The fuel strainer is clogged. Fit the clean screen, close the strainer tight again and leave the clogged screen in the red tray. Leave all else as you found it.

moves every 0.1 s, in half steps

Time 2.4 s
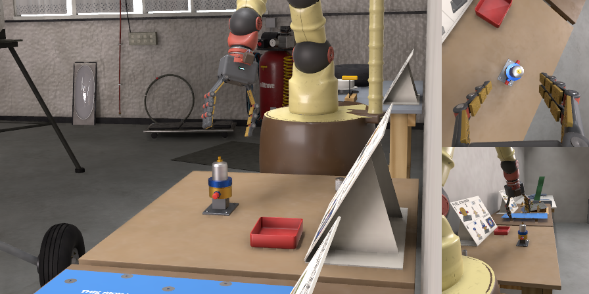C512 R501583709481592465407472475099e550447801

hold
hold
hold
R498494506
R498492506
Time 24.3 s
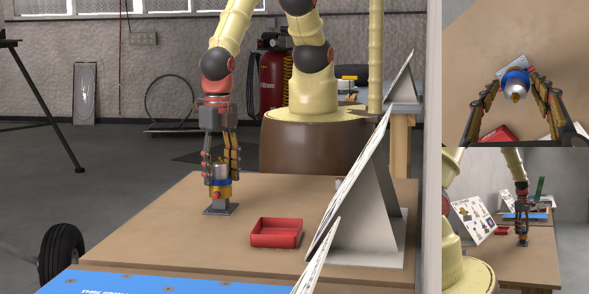C512 R495612699500600500580500560068e534476772

R499496504500612500500
R499496504500612500500
R500496503500610500500
R500496503498610499500
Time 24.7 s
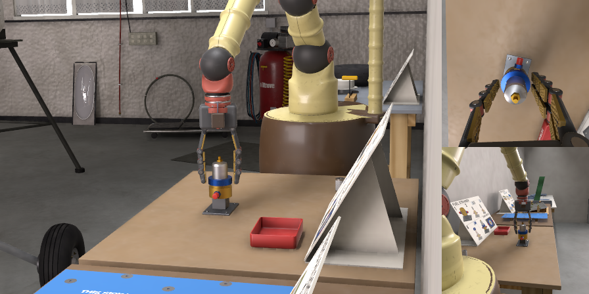C512 R495611699500600501599500488068e534476772

R500496503498610499500
R499498504500610500500
R500498503500610500500
R500498503500610500500
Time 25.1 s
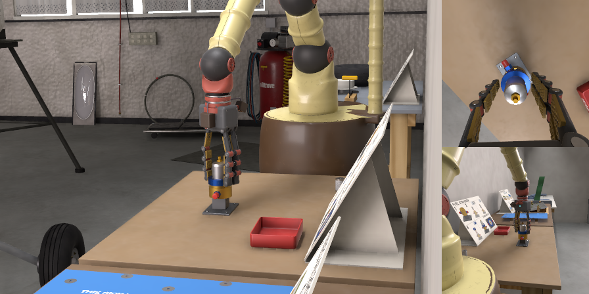C512 R495612699500600500570500429068e534476772

R500496503498610499500
R499496504498610499500
R499496504498610499500
R500496503500604500500
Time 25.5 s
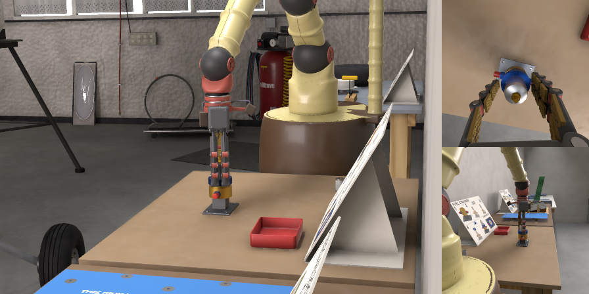C512 R495611699500600500492500400068e534476772

R500496503500568500500
R500496503500528500500
hold
R500496503500500500478
Re487498481
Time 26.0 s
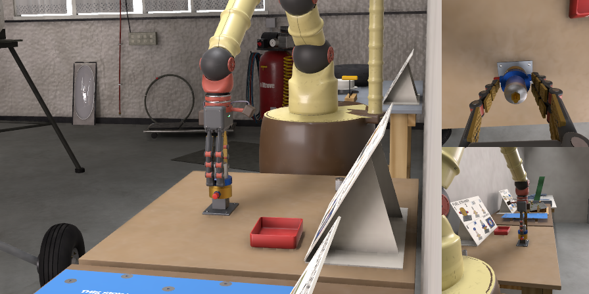C512 R495611699500600500471500404068e534476772

Re487498481
hold
hold
hold
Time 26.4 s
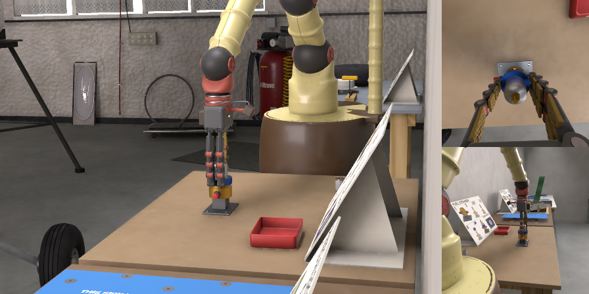C512 R495611699500600500471500404057e534476772

Re486496482
Re486496482
hold
hold
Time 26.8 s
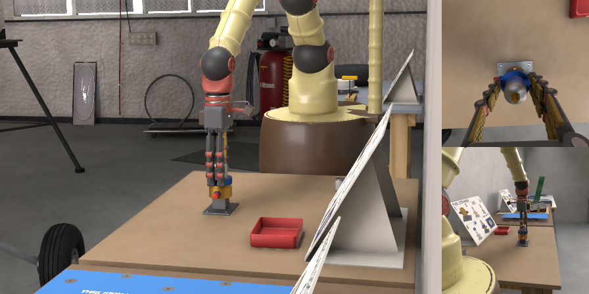C512 R495611699500600500471500404057e534476772

R499496504500456500500
R499496504500414500500
R499496504500390500500
R499496504500390500500
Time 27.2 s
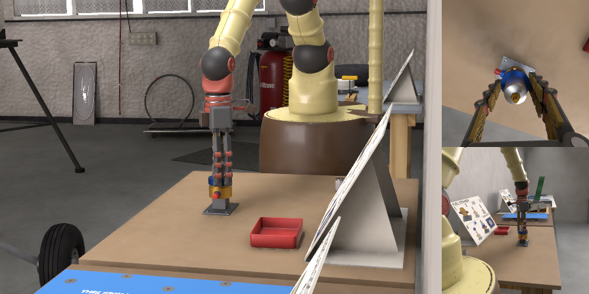C512 R495611699500600500527500404057e534476772

R499496504500390500500
R499496504500390500500
R498496503500390500500
R498496503500390500500
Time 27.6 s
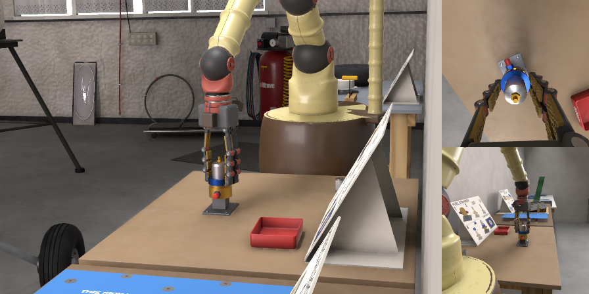C512 R495611699500600500586500449057e534476772

R499496504500390500500
R499496504500390500500
R500496503502388501500
R500496503500388503500
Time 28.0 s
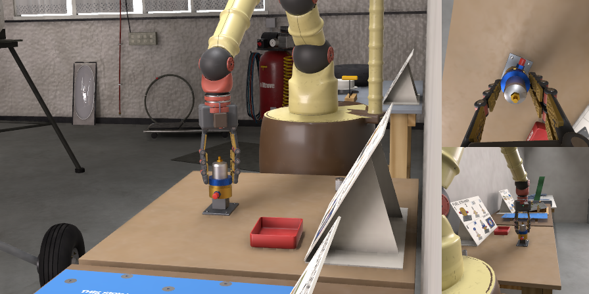C512 R495611699501600500597499523057e534476772

R499496504499390502500
R499496504499390502500
R499494504499390502500
R499494504499388502500
